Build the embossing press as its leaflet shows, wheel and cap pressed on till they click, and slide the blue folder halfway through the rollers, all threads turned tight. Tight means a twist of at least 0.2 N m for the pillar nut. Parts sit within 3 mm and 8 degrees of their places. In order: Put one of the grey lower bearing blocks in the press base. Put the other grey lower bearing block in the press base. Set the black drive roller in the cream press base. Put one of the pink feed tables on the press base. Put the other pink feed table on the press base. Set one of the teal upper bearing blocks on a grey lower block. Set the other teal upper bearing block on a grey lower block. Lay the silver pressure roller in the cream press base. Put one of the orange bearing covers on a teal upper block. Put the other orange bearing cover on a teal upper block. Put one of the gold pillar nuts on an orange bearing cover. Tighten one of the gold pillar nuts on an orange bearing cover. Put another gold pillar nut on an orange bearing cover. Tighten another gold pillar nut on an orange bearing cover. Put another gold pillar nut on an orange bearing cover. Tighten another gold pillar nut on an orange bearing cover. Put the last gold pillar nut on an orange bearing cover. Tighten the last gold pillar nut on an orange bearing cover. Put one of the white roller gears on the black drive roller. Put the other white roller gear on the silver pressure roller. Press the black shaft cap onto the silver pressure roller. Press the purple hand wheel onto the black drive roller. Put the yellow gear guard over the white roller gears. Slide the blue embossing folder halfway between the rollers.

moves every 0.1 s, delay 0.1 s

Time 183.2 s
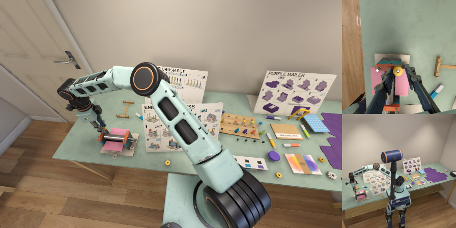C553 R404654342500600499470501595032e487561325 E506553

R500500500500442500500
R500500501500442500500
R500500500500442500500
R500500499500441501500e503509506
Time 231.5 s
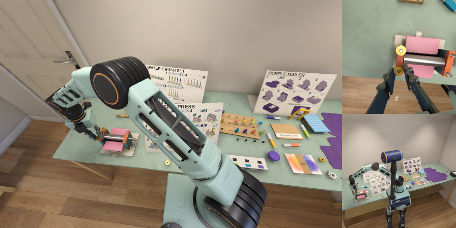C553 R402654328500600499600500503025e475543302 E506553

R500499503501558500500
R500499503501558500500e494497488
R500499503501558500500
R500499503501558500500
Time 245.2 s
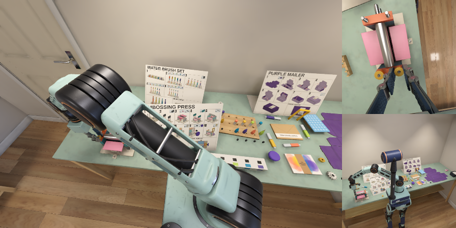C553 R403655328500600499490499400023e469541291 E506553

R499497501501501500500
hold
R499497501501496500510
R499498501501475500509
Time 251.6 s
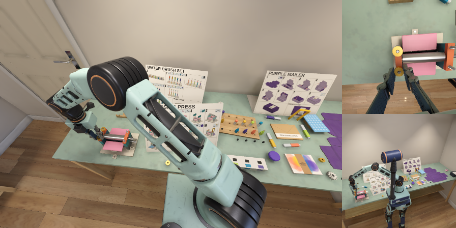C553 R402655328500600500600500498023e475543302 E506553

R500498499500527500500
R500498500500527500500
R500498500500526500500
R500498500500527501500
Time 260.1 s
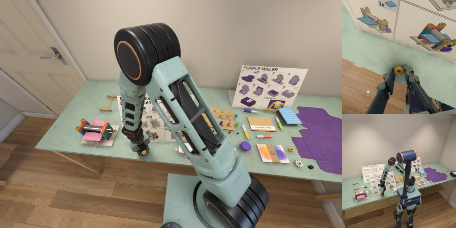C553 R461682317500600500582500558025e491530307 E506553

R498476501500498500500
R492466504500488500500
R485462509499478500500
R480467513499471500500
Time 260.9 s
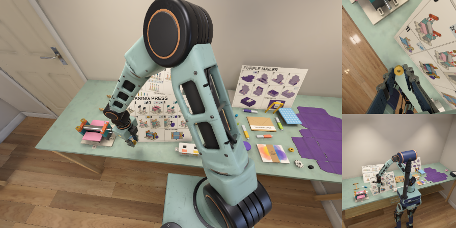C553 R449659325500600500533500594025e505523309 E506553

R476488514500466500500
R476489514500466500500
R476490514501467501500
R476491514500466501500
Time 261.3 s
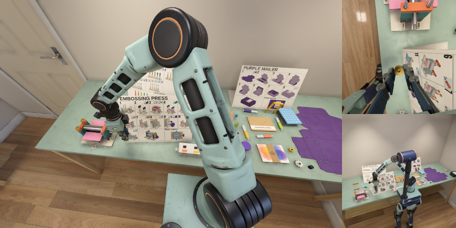C553 R438654331500600500482500598025e505528315 E506553

R476491514500466500500
R476491514501466500500
R476491513501466501500
R476491514500466501500
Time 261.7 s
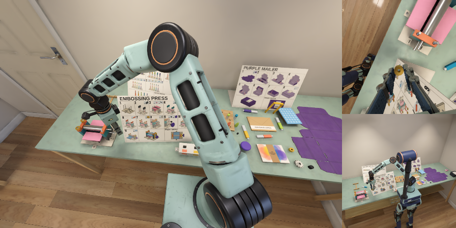C553 R426649338500600500431500572025e502537322 E506553

R476491515500466500500
R476491514501467500500e490521508
R476491513501466501500
R476491514500466500500
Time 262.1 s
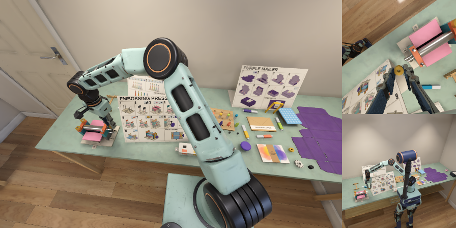C553 R417646343500600500406500535025e499545325 E506553

R476491514500466500500
R478493512501469501500
R481497511501473501500
R488505508501482501500
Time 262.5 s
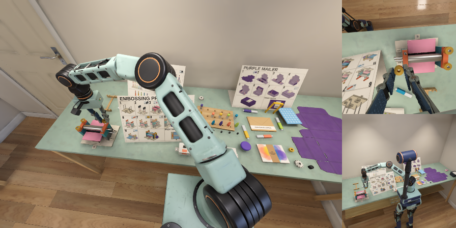C553 R406642349500600499402500482025e489556325 E506553

R494513503501492500500
R499510501
hold
R500499500
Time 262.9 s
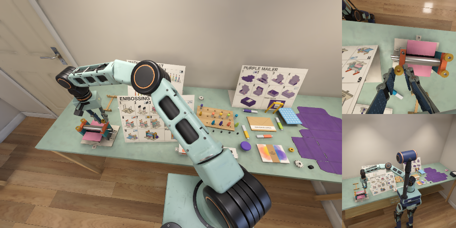C553 R405646350500600500403500475025e488559325 E506553

hold
hold
R499501502
R498502504
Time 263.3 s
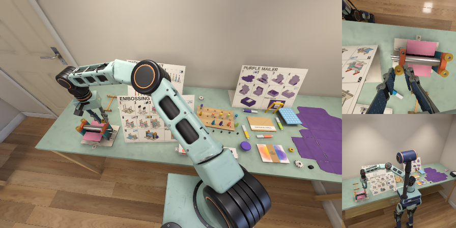C553 R405646350500600500403500475025e488559325 E506553

R497502504
R497502504
R497502504
R497502505
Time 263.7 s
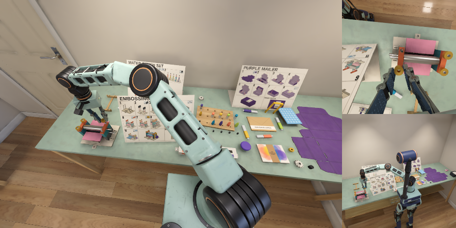C553 R404647352500600500403500475025e486561325 E506553

R498502504
R499503502500500501500
R499505501
R500506500
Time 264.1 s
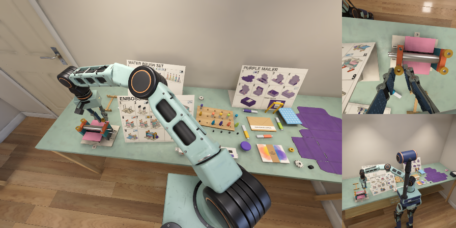C553 R403648354499600500403499475025e485563324 E506553

R500506500
R500506500
R500505500
R500505500
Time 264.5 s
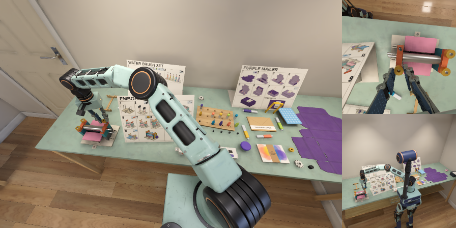C553 R403651354499600500403499475025e485564325 E506553

R500506500
R500506500
R500505500
R500503500
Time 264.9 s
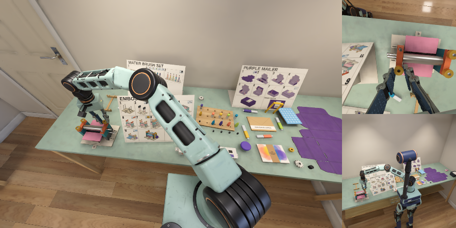C553 R403654353499600500403499475025e485565325 E506553

hold
hold
R500501500499524500500
R500501501499548500500
R500501501500556500500e497496497
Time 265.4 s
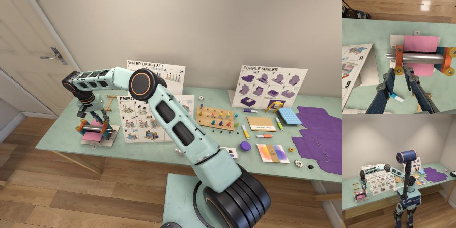C553 R403654354499600499400499490025e484565325 E506553

R500501501500557500500
R500501501500558500500
R500501501500558500500
R499501501500557500500e495497496
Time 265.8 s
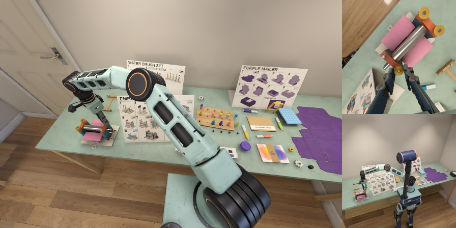C553 R403654353499600499428500569025e483562323 E506553

R499501501500557500500
R499501501500558500500
R499501502500557500500
R499501502499558500500
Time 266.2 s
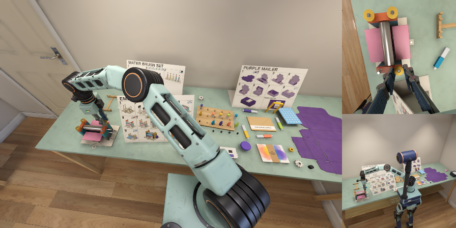C553 R403654353500600500506500600025e481560321 E506553

R499501502500558500500
R499501502500557500500
R499501502500557500500e497497495
R500501503501557500500
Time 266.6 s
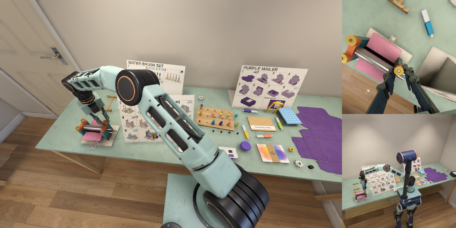C553 R403654353500600499581501559025e479558317 E506553

R500501503501557500500
R500500503501557500500
R500500503501558500500
R500500503500558500500
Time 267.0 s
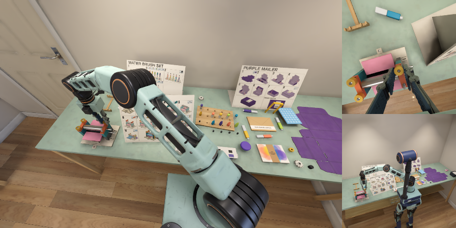C553 R403654353500600499597500477025e477556314 E506553

R500500503500558500500
R500500503501558499500e495500494
R500500503501558499500
R501500503500558500500
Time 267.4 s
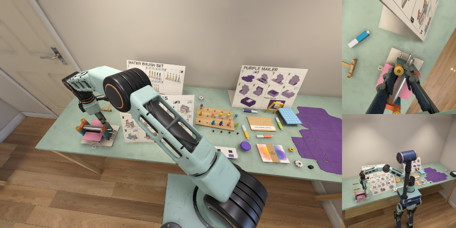C553 R403654353500600499534499406025e474555310 E506553

R501500503500553500500
R501500503500533500500
R501500502501512500500
hold
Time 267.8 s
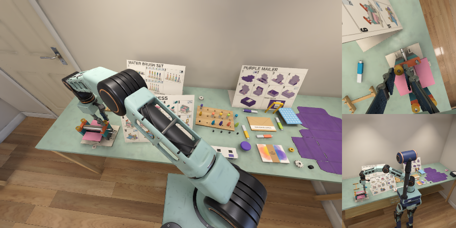C553 R403654353499600499475499403025e472554308 E506553

hold
R501500502501475499510
R501500502501450499507
R501500502500441500500
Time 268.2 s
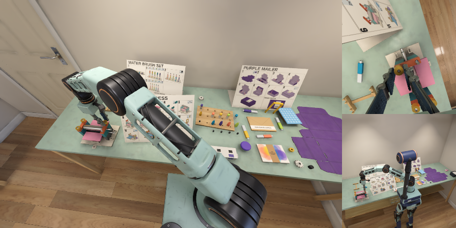C553 R403654353500600500497500400029e473555309 E506553

R500500500500440500500
R500500500501442500500
R500501499500442500500
R500501500500442500500
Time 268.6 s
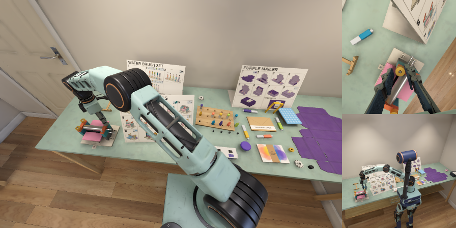C553 R403654353500600500569500428032e475555312 E506553

R499500500500442500500
R500500499500443500500e507505510
R500500499500442500500
R501500500501442500500
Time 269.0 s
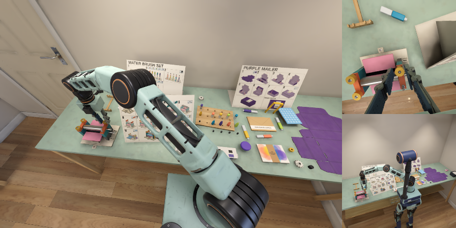C553 R403654353499600499600501507032e478557316 E506553

R500500500500441500500
R500500500500441500500
R499501500500442500500
R500500499501442500500
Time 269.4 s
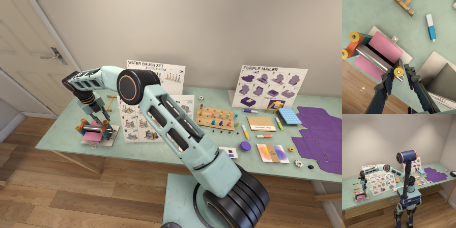C553 R403654353499600499558501582032e480559318 E506553

R500500500501442500500e505507508
R500500500500442500500
R500500501500442500500
R500500499500442500500
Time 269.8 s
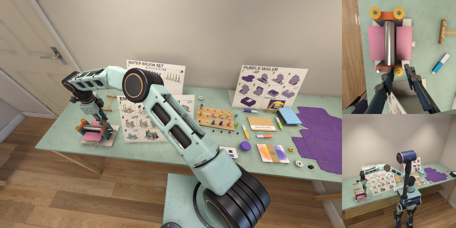C553 R403654353500600500473500596032e482561322 E506553

R500501499500442500500
R500500500501442500500
R500500500501442500500
R500500499500442500500
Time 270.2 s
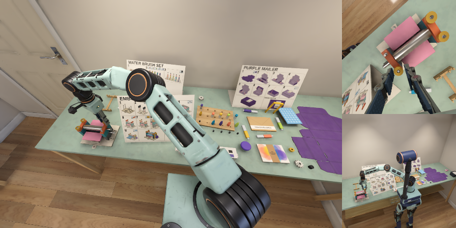C553 R403654353500600500408500540032e484563323 E506553

R500500500500443500500e505509507
R500500500500442500500
R500500500500446500500
R500500500501466500500
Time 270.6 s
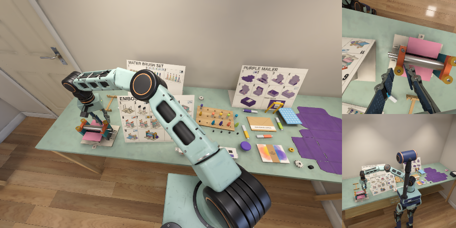C553 R403654353500600499416499445032e485568326 E506553

R500500500
R500500500500499500500
hold
hold
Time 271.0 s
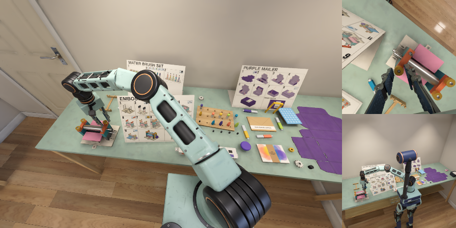C553 R403654353500600500429500430032e485568326 E506553

R500500500500524500481
R500500500500549500500
R500500500500558500500
R500500500500558500500
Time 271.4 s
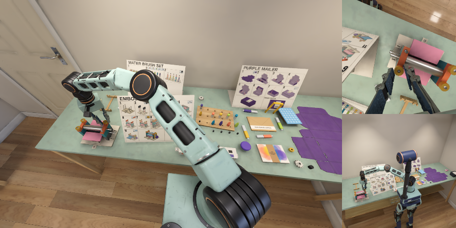C553 R403654353500600500405500470025e484565325 E506553

R500500500499559500500e498497497
R499500500500559500500
R499500500500559500500
R499500500500559500500
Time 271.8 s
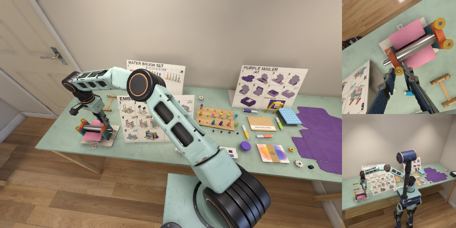C553 R403654353500600500411500545023e483564323 E506553

R499500500500558500500
R499500501500558500500e498496496
R499500501500558500500
R499500501500557500500
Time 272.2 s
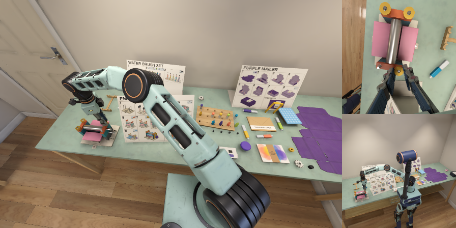C553 R403654353500600500480500598023e482561321 E506553

R499500501500558500500
R499499502500559501500
R499499502500559501500
R499499502500558500500
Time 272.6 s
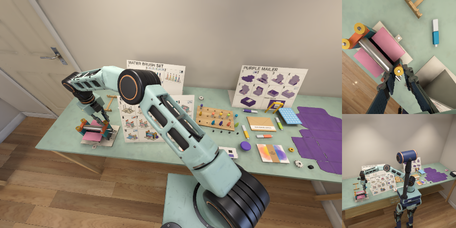C553 R403654353500600499571500570023e479558317 E506553

R499499502500558500500e496498495
R499499502500558501500
R499499503500559501500
R499499503500558500500
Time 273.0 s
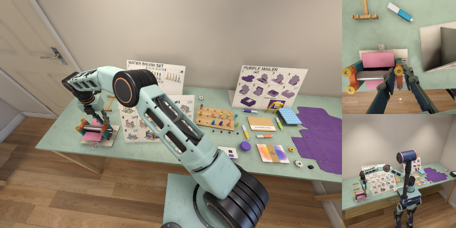C553 R403654353500600499600500501023e478557316 E506553

R500499503501559500500
R500499503501558500500
R500499503501557500500
R500499503501558500500
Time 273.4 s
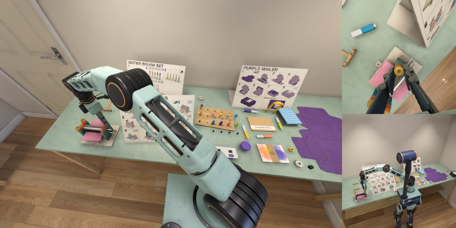C553 R403655353499600499564499423023e475555312 E506553

R500499503500559500500
R500499502500554500500e495499494
R500499502500534499500
R500499502500512499500
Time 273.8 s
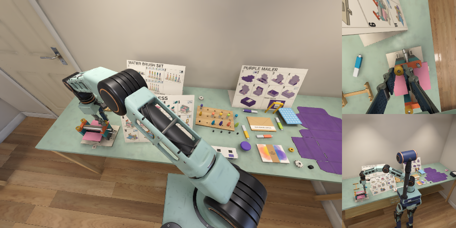C553 R403655353499600499484499401023e473554308 E506553

hold
R500498502501500500500
hold
hold
R500499502501475500510
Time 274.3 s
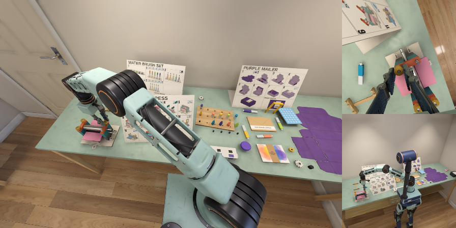C553 R403655353500600499473499404023e472555308 E506553

R500499502501450500509
R501499501500441500500
R501500499500441500500
R500501500500441500500
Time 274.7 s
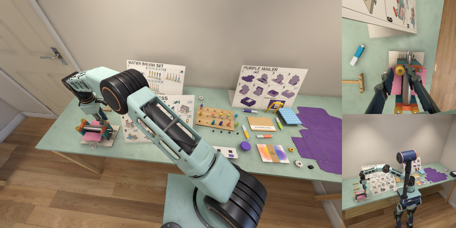C553 R403654353500600499530500405032e474555310 E506553

R500501500500441500500e508504510
R500501500500443500500
R500500499500443500500
R500500500500442500500
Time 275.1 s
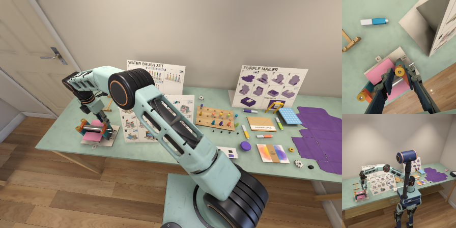C553 R403654353500600499593500464032e476556314 E506553

R500500500500441500500
R500500500500441500500
R500500499500442500500e507505508
R500500500501443500500
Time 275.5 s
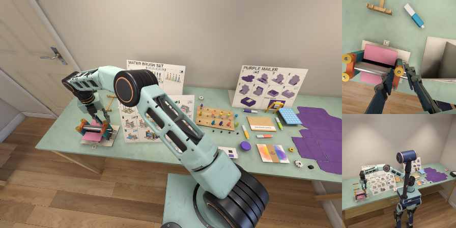C553 R403654353500600499587501550032e478558317 E506553

R500500500501442500500
R500500500500442500500
R500501500500442500500
R500501500500442500500
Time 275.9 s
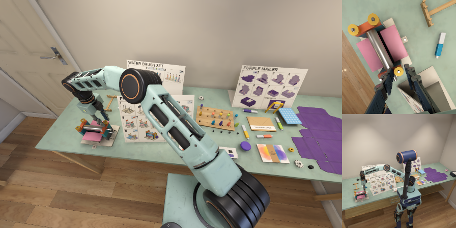C553 R403654353500600500517500599032e481560320 E506553

R500500499500442500500e506507507
R500500500500442500500
R501501500501443500500
R500500500501442500500
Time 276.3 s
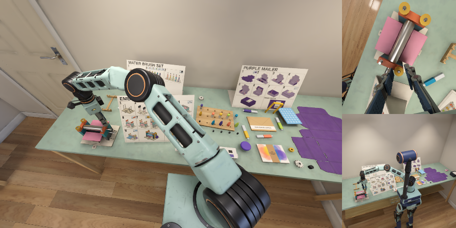C553 R403654353500600499427500568032e483563323 E506553

R500500499500441500500
R500500500500442500500e504509506
R500500500500442500500
R500500500501442500500
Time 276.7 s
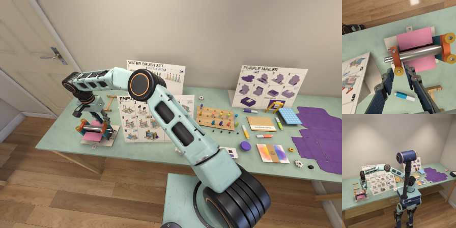C553 R403654353500600499400500497032e484565325 E506553

R500501500501446500500
R500501500500466500500
R500500500499489500500
R500499500500498500500
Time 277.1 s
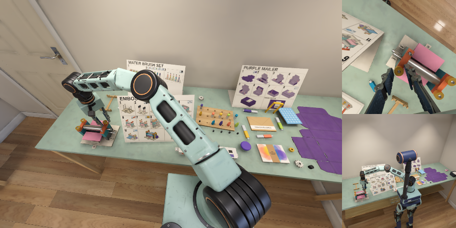C553 R403654353500600500427500431032e485567326 E506553

hold
hold
hold
hold
R500500500500525500481
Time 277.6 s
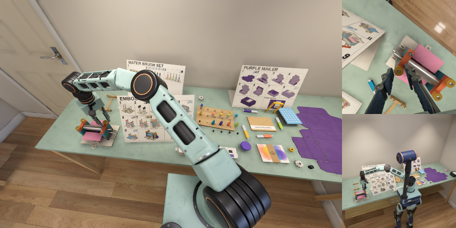C553 R403654353500600500429500430032e485567326 E506553

R500500500500549500500
R500500500500557500500e499496498
R500500500500559500500
R500500500499559500500
